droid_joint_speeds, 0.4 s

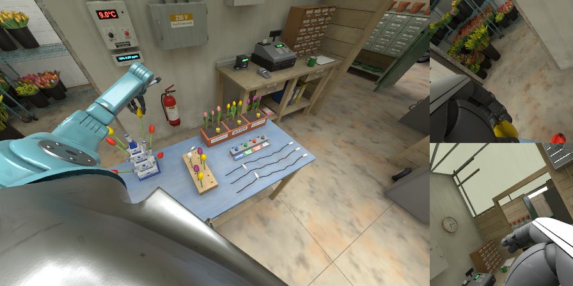R joints 95 50 -38 126 -127 79 -61, 435 -153 854, 57 79 -22, 81 -51 27, 96, tips 15 -12 123, 21 106 124, 4 106 125. L joints 25 61 -6 75 21 -104 86, 359 683 347, -3 0 -100, 27 -96 -1, 19, tips 15 -29 124, 21 -61 125, 4 -65 125. Torso joints 522. Base. Head 34 49. Camera 83 44 777, 55 37 -75, 56 -83 0

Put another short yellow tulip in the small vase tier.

[0.00, 0.00, 0.00, 0.00, 0.00, 0.00, 0.00, 0.00, 0.000, 0.000, 0.000, 0.000, 0.000, 0.000, 0.000, 0.000, 0.000, 0.04, -0.02, -0.03, -0.06, 0.00, -0.02, -0.05, 0.96, 0.000, 0.000, 0.000, 0.000, 0.000, 0.000, 0.000, 0.000, 0.000, 0.000, 0.000, 0.000, 0.000, 0.00, 0.00]
